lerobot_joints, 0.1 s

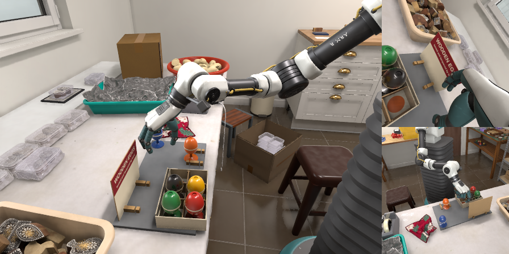R joints 16 38 84 27 -63 5, 509 -514 139, -1 -12 -99, 99 -17 1, 59, tips 15 10 124, 24 84 125, 6 83 125, -10 40 66, -22 39 59. Torso joints 396. Base. Camera 759 5 546, -49 -70 -52, -81 58 -2
{"j1.pos": 15.8, "j2.pos": 38.0, "j3.pos": 83.9, "j4.pos": 26.7, "j5.pos": -63.3, "j6.pos": 5.1, "grip.pos": 61, "thumb_x.pos": 15.2, "thumb_y.pos": 9.8, "thumb_z.pos": 124.3, "index_x.pos": 24.0, "index_y.pos": 83.5, "index_z.pos": 125.2, "middle_x.pos": 6.5, "middle_y.pos": 83.4, "middle_z.pos": 125.4, "ring_x.pos": -10.1, "ring_y.pos": 40.4, "ring_z.pos": 65.8, "little_x.pos": -21.7, "little_y.pos": 39.3, "little_z.pos": 59.2, "t1.pos": 396.3, "forward.pos": 0.0, "left.pos": 0.0, "turn_left.pos": 0.0}

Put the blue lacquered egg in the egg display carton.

{"j1.pos": 13.5, "j2.pos": 45.2, "j3.pos": 79.3, "j4.pos": 33.9, "j5.pos": -58.5, "j6.pos": 8.3, "grip.pos": 61, "thumb_x.pos": 15.3, "thumb_y.pos": 9.6, "thumb_z.pos": 124.2, "index_x.pos": 24.0, "index_y.pos": 84.2, "index_z.pos": 125.2, "middle_x.pos": 6.4, "middle_y.pos": 83.9, "middle_z.pos": 125.5, "ring_x.pos": -10.1, "ring_y.pos": 40.1, "ring_z.pos": 65.4, "little_x.pos": -21.4, "little_y.pos": 39.3, "little_z.pos": 59.2, "t1.pos": 396.3, "forward.pos": 0.3, "left.pos": 0.0, "turn_left.pos": 0.0}
